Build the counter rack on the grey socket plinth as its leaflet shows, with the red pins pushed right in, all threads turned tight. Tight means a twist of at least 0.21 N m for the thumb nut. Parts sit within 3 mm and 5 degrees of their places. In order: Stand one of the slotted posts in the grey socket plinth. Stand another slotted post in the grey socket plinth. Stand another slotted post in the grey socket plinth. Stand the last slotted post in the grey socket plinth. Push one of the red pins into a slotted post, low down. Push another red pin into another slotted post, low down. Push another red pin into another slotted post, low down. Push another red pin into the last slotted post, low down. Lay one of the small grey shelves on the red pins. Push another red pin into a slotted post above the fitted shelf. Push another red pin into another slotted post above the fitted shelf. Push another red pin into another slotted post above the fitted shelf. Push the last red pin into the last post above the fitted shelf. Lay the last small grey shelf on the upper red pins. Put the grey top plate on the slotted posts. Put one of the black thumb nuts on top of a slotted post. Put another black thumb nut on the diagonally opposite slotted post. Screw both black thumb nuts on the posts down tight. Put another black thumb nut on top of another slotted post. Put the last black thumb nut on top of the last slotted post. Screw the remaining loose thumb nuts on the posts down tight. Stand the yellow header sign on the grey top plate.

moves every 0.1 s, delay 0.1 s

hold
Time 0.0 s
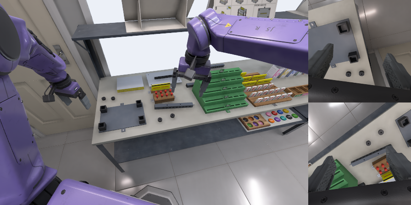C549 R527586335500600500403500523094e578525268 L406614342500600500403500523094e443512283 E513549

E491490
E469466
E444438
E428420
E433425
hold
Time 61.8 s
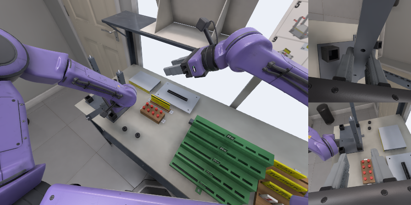C551 R509568342433556549559500581043e614564272 L429630344430568523453432557025e422531298 E506552

L473487523487518512500
L473487523487517512500e481506498
L473487523487517512500
L474487522487517512500
L474487522487517512500
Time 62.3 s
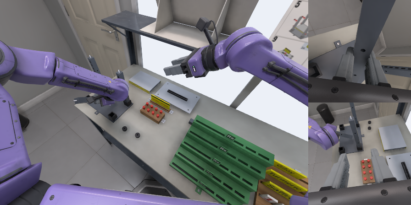C551 R509568342433556549559500581043e614564272 L418625354426561528481440578025e415533298 E506552

L474486522487517512500
L473486522487517513500e481506496
L473486522487517513500
L473487522487517513500
L473487522486517513500
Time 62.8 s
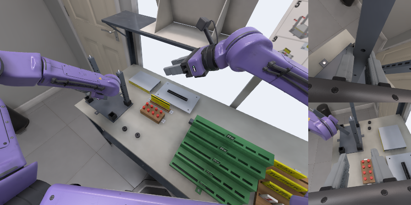C551 R509568342433556549559500581043e614564273 L407620363424554536511456589025e407535296 E506552

L473488522487517513500
L474488523487517513500e483507495
L474489523487517514500e483508495
L473489523487516514500
L473490523488516514500
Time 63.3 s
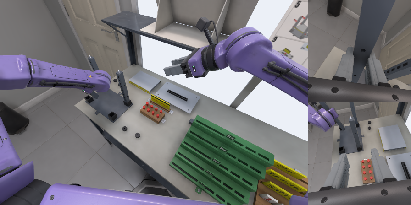C551 R509568342433556549559500581043e614564273 L396615373424547544539479590025e400538294 E506552

L475492523489516514500
L480498519491514511500
L485504514494510509500
L492506508497506505500
hold
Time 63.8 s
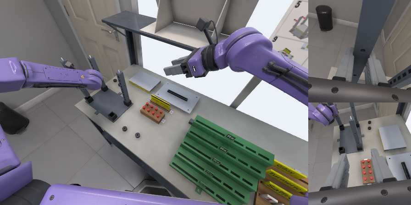C551 R509568342433556549559500581043e614564273 L386614381426541553557499582025e396540293 E506552

hold
hold
L501498499500500500500
hold
L500499499
L500503499
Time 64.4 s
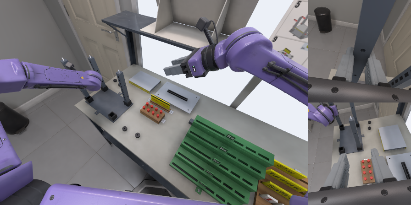C551 R509568342433556549559500581043e614564272 L386615382426541554559500581025e396541293 E506552

L500510499
L501517499e501510507
L501522500
L501525500
L500527500
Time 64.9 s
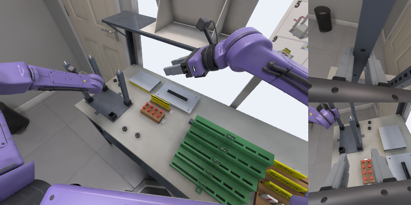C551 R509568342433556549559500581043e614564272 L386621382426541553558500581025e397543295 E506552

L500523499
hold
hold
hold
L500502500499500499500
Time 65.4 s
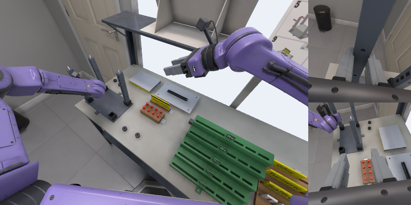C551 R509568342433556549559500581043e614564273 L386627382426540554559500581025e399547299 E506552

hold
hold
L500503499499500499518
hold
hold
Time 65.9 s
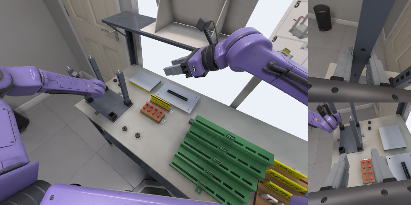C551 R509568342433556549559500581043e614564273 L386628382426541554559500581042e399547299 E506552

L500500500
R500499499500501500497 L502498498
R499499497496503502500 L512492492
R498500494491507504500 L523486484e502488495
R497501490486510507500 L529482480e502485493
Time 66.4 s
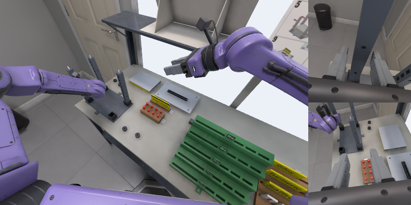C551 R509568341433556549560502580040e614564272 L388627380426541553559500581043e399546298 E506552

R497501488484513509500 L528483480
R497501487483514509500 L518488486
R498501488482514509500
R500502488482514509500 L503498498
R501504489482514510500
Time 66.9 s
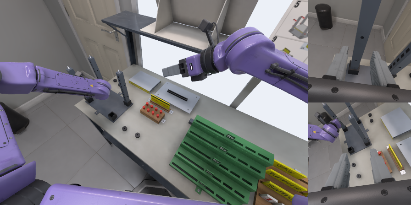C551 R508568337435559547571527565040e614561272 L396622374426541553559500581043e400541296 E506552

R503504489482515510500
R504505488482515509500
R506504488482515509500e504500494
R506505488482514509500e505501493
R507506489482514509500
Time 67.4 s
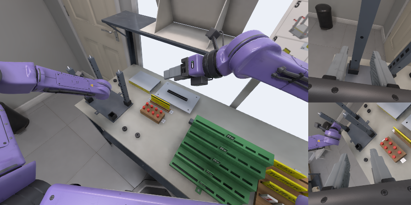C551 R509570332436562546577551538040e615558269 L396621374426541553559500581043e400541296 E506552

R508507489482515509500
R509508489482515509500
R509508489482515509500
R510509489482515509500
R510509490482515508500
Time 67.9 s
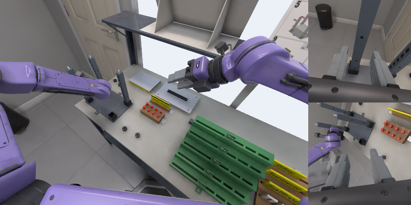C551 R513573327437565543574567507040e618559264 L396621374426541553559500581043e400541296 E506552

R511510490482515508500
R511510490482515508500
R512511489483516508500
R512511489483516508500
R513511490483516508500
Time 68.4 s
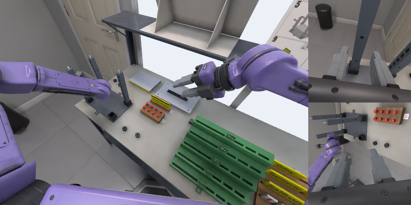C551 R517577323438568540563573474040e621559259 L396621374426541553559500581043e400541296 E506552

R514512490482516509500
R515511490482516509500
R516511490483516508500
R517510489483516508500
R518509490483516508500
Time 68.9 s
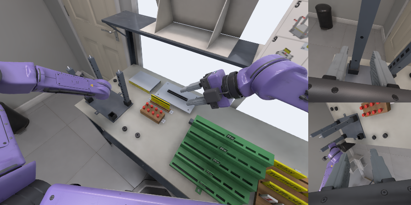C551 R523582319438569537544570443040e624561252 L396621374426541553559500581043e400541296 E506552

R519509490483516508500
R520508490483516508500
R522507490483516508500
R523505490483517508500
R525504490484517507500
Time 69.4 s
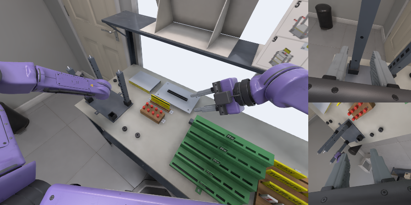C551 R532585315438571535520557420040e627565243 L396621374426541553559500581043e400541296 E506552

R526504491484517507500
R527504491484517507500
R528504492484517508500
R530505493484517507500
R531507493483517507500
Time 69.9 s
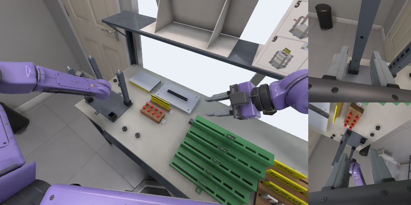C551 R543587311439572534493538408040e629570232 L396621374426541553559500581043e400541296 E506552

R532512495483517506500
R534516496483518506500
R535524499483517505500
R537530501482517505500
R537540504481516505500
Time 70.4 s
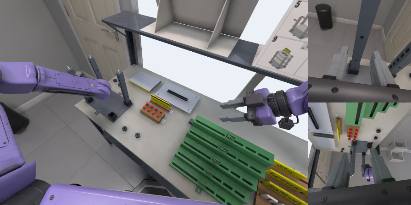C551 R556593309440574532467513407040e629575223 L396621374426541553559500581043e400541296 E506552

R538548507481515505500
R536556509481513504500
R533561511482511503500
R530564513483509503500
R527565514485507503500
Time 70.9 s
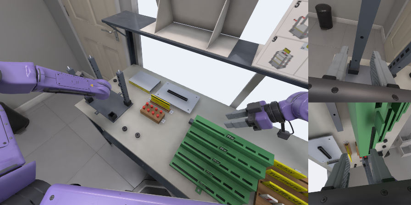C551 R571614313440577523450486415040e629578220 L396621374426541553559500581043e400541296 E506552

R525565515486505503500
R522565514487504502500
R502502503500500500500 L502501502
R502502504500500501504
hold
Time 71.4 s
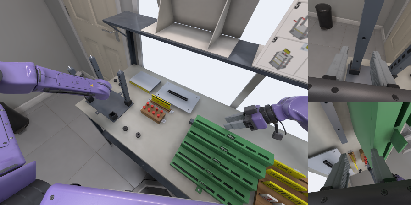C551 R576622315436575517447473419043e630577224 L397622374426541553559500581043e401541297 E506552

hold
hold
R500500501
R502502504501500499495
R508505511
